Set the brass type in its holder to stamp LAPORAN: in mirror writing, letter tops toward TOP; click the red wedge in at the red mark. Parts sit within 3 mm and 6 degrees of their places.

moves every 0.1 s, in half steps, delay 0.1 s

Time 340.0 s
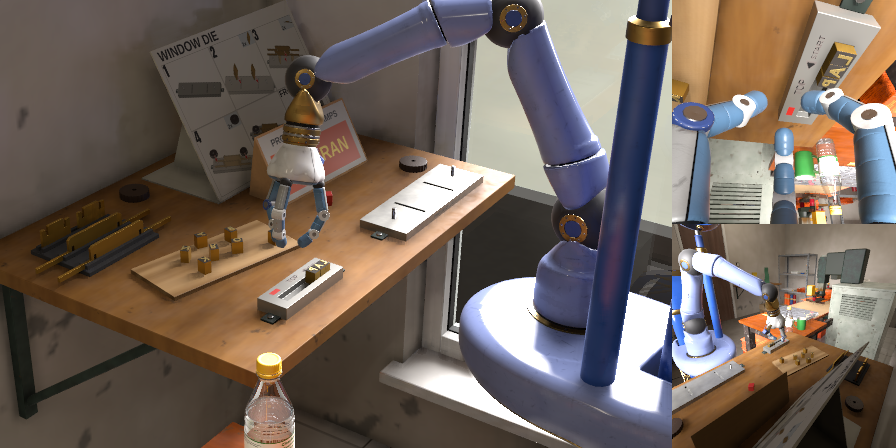C527 R479709646490595469569484429033t500475647i521512647m479512647e566623662

R409514568530436498500
R427522555525448501500
R448524540519462502500
R471518522511478504500
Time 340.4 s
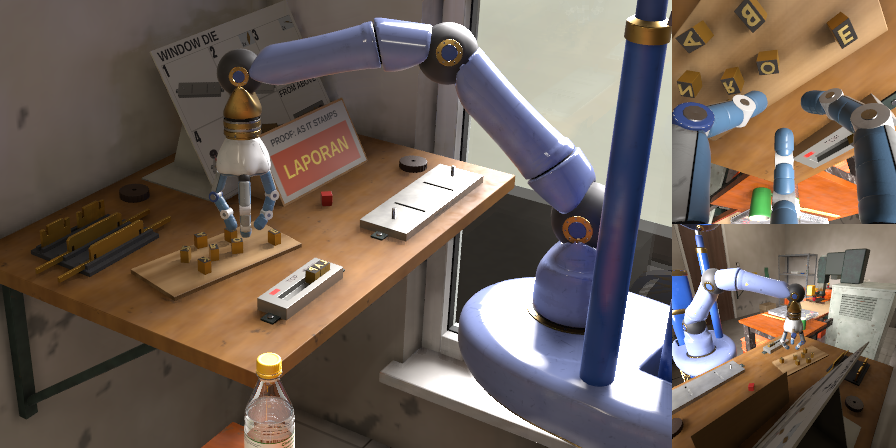C527 R463712660503599487592493462033t500475647i521512647m479512647e544640667

R487512509506490504500
hold
hold
R500500500
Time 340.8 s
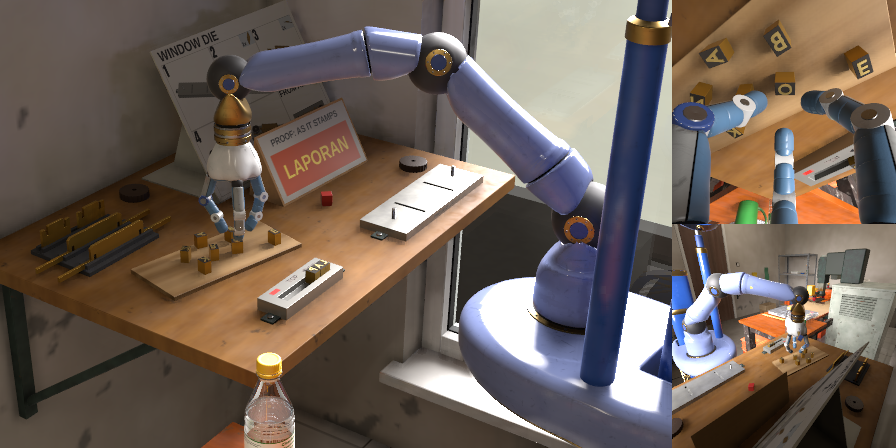C527 R460715662502600491595495469033t500475647i521512647m479512647e540644667

hold
hold
R501506497
R503514496500498500500
R503524496
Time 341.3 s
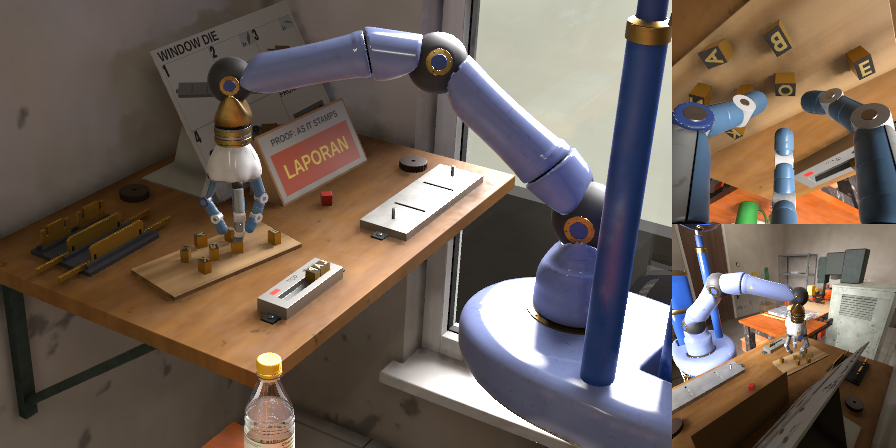C527 R460716662502600491595495469033t500475647i521512647m479512647e540644667

R502528499
R500524500
R502518499
R502510499
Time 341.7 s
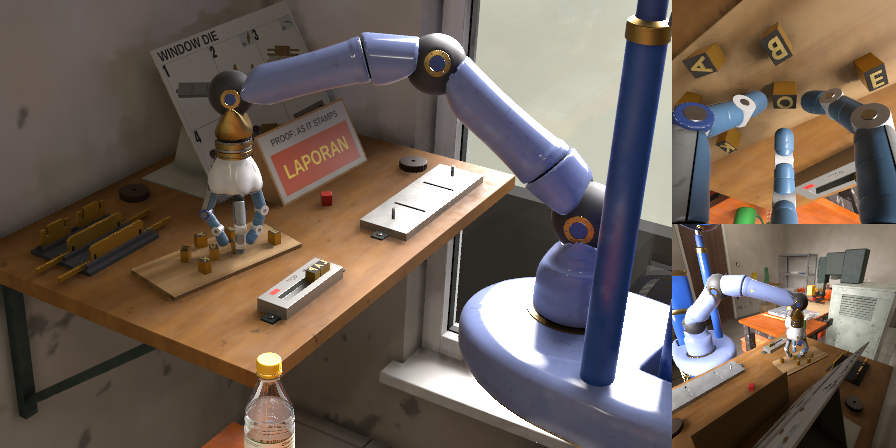C527 R460721661502600491595495469033t500475647i521512647m479512647e539645667

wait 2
Rt500503500i498498500m502499500
Rt500505500i496497500m504497500
Rt500505500i496497500m504497500
Rt500505500i495498500m505497500
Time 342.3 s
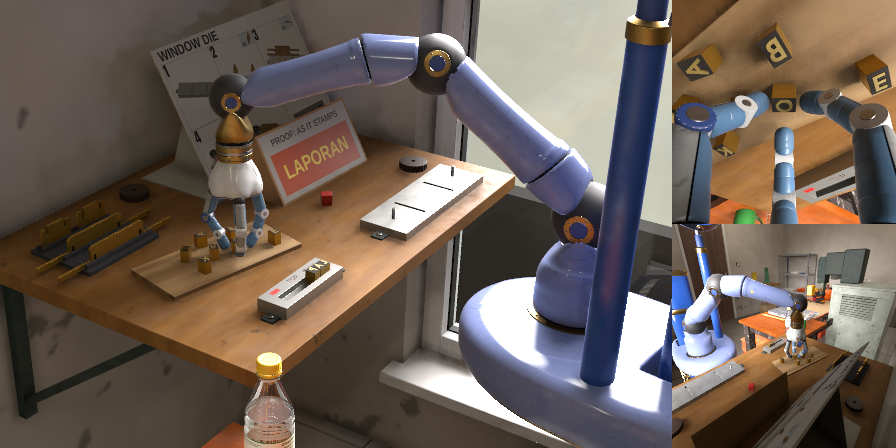C527 R461722661502600491595495469029t500478647i520511647m480511647e539645667

Rt500505500i495498500m505498500
R500500500t500503499i497498499m503499499
Rt500504498i495496497m504498497
R500494500
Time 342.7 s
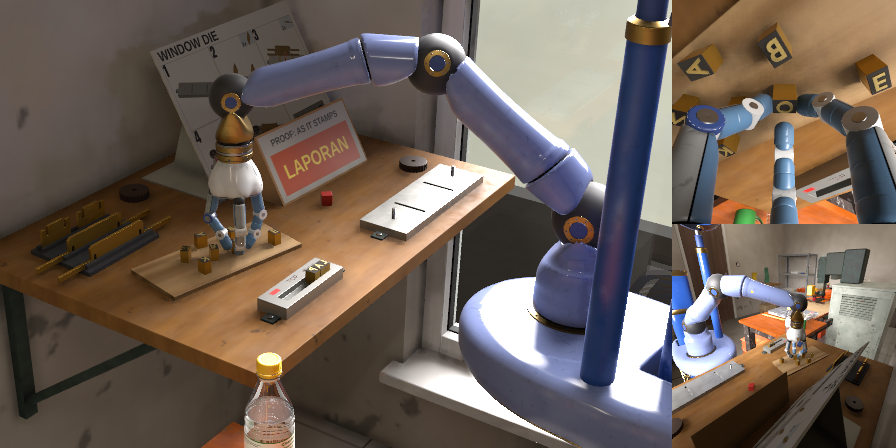C527 R460722661502600491595495469020t500482647i516510647m486508647e539645667

R500486500t500506498i494495497m504497498
R500472500
R502462499
R508456494500504500500i495494497
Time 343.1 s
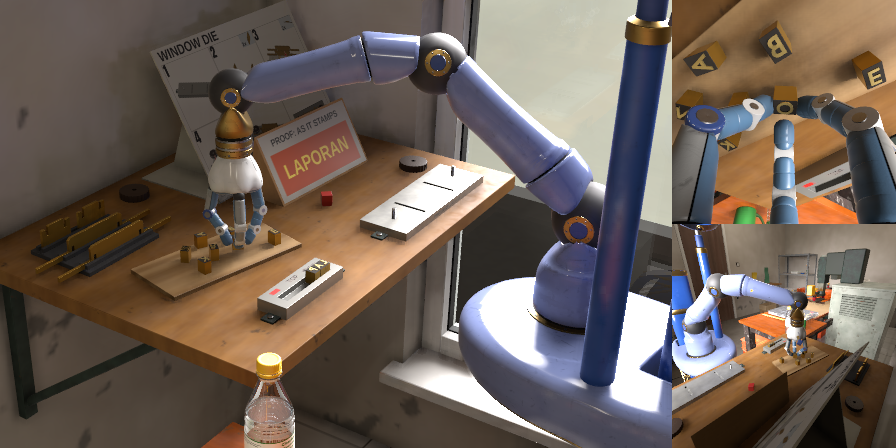C527 R460719661502600491595495469015t500483647i515510646m490506644e540644667

R514458484500512500500
R529466469500524500500
R545478452500536500500
R563488434498550501500
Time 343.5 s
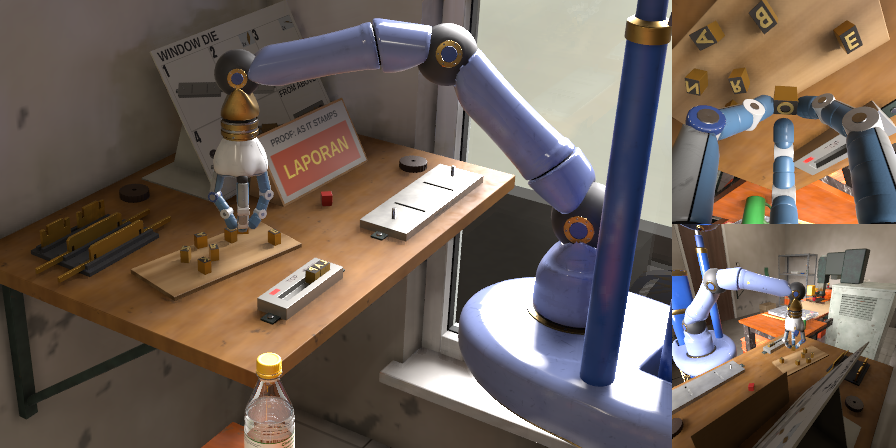C527 R464711658501600491592496460014t500483647i515510646m491505644e544638665

R577496421497560499500i496493498
R578504420499562498500
R571512428499556498500
R555516445499544498500
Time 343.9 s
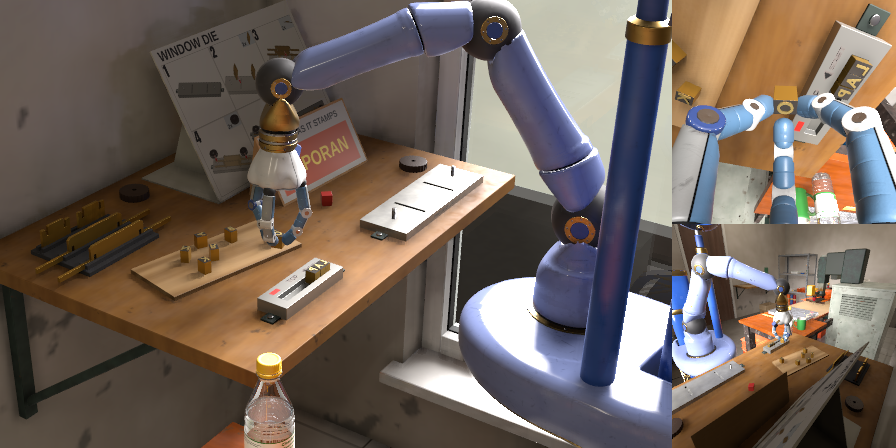C527 R479710642496600491568496426014t500483647i515510647m491505644e559625656

R538516460499532498500
R522512478499518498500
R509506491
R503504496
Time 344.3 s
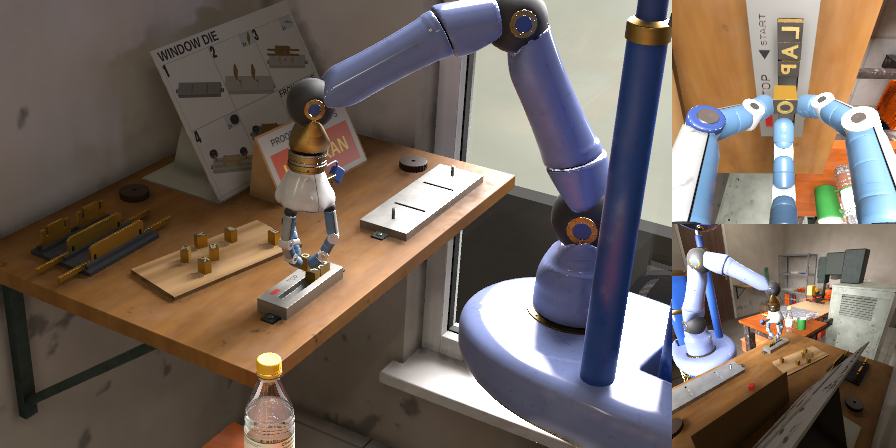C527 R488713632494600492547496412014t500483647i515510647m491505644e566621651

hold
R500500500500500500500
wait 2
R501506502501498497500
R500516504502496495500
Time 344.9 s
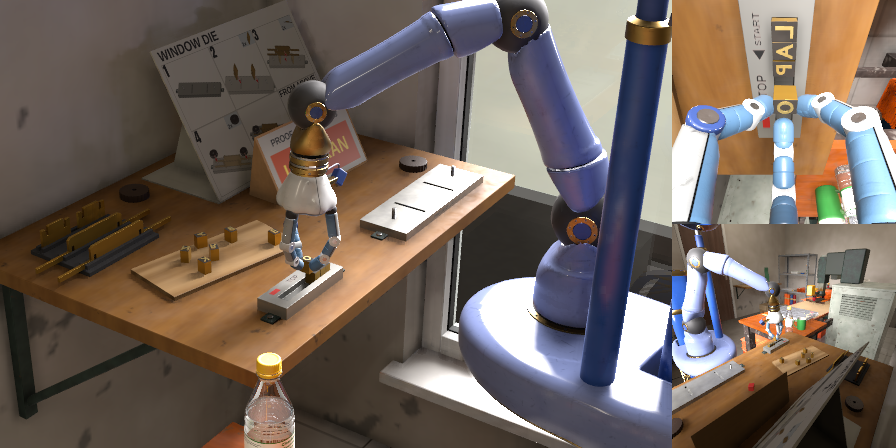C527 R488714632495600492546495412014t500483647i515510647m491505644e566621651

R500518504
R501514502
R501510502
R500508500
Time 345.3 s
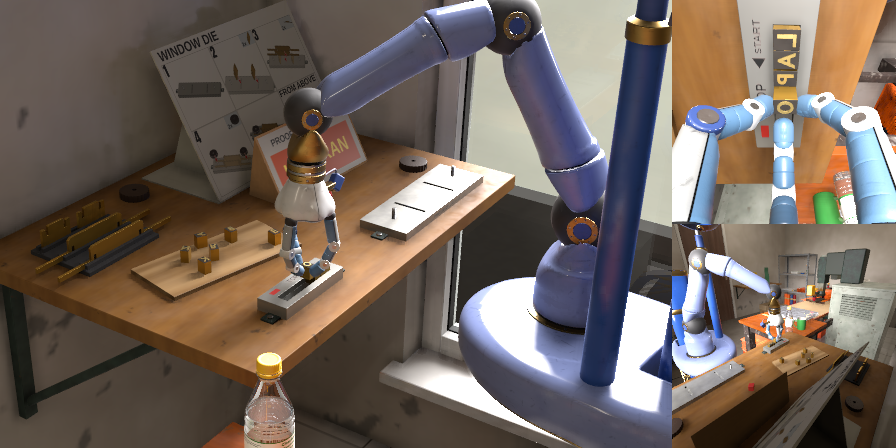C527 R488717633497600493548495412014t500483647i515510647m491505644e564622651

R500508500
R500508500
R501506502
R501506502
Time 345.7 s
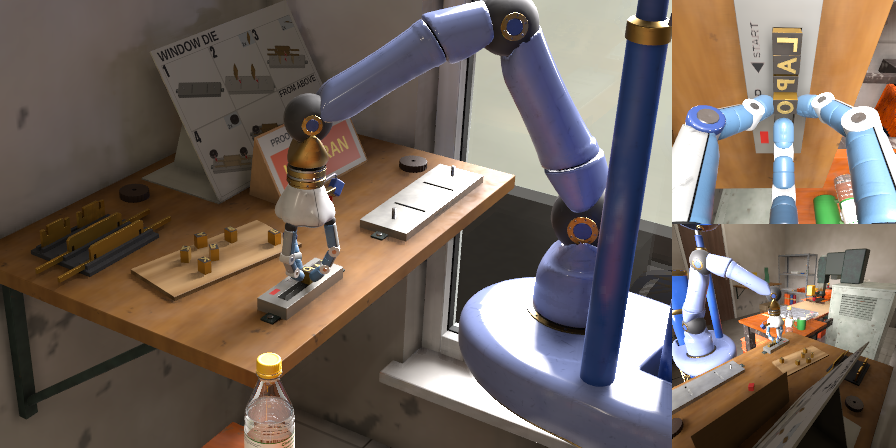C527 R488719633497600493548495412014t500483647i515510647m491505644e563623652

R502504504
R502502504
Rt500504498i497494497m499501501
hold
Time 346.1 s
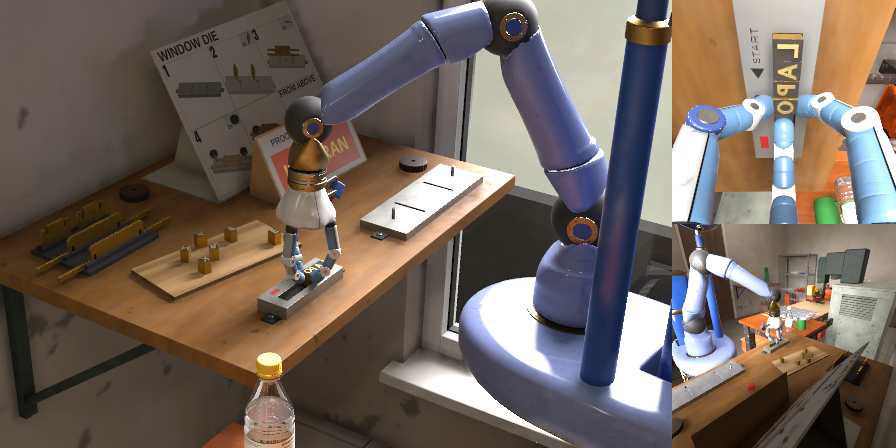C527 R488720633497600493548495412014t500483647i515510647m491505644e563623652

hold
Rt500502499i498497499
Rt500500501i500500501m500499499
Rt500499500i501500500m500500499
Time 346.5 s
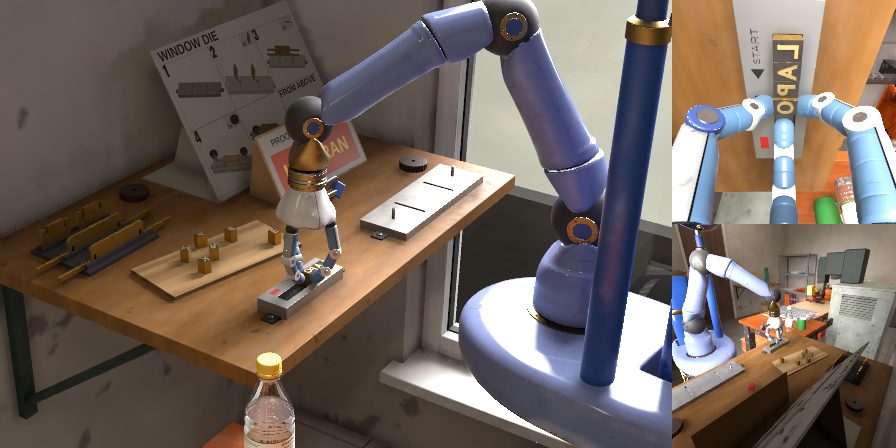C527 R488720633497600493548495412015t500483647i515510647m490506644e563623652

Rt500498500i501500500m499501500
Rt500498499i502501499m497502500
Rt500497500i503501500
Rt500494500i505502500m493504502
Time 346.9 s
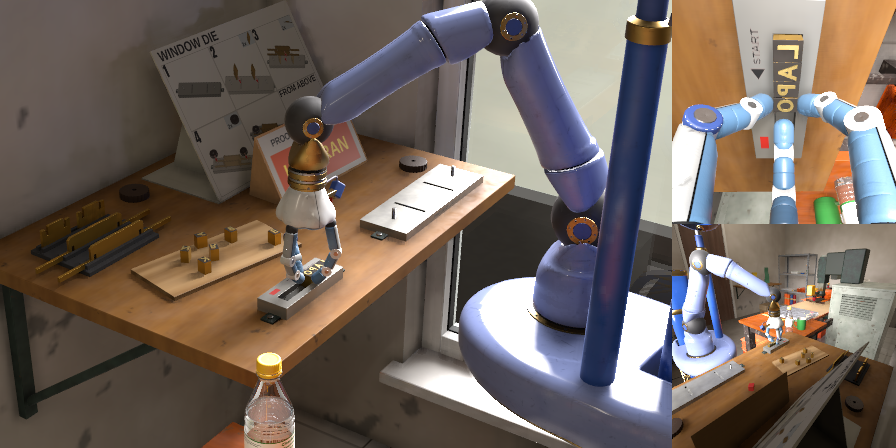C527 R488720633497600493548495412019t500481647i517511647m489506644e563623652

Rt500495500i504501500m492505502
Rm493504502
hold
R502498499m497502501
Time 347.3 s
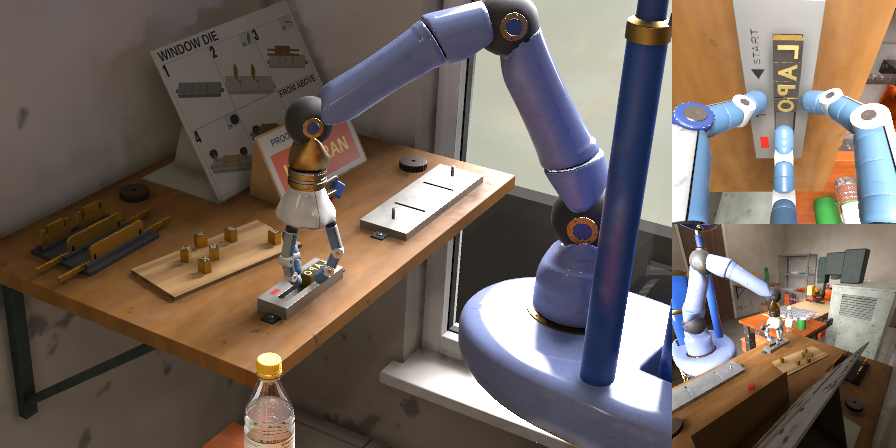C527 R488720633497600493548495412031t500475647i521513647m481511646e563623652

R502492499
R500484500
R497474504498502501500
R488466508496506502500
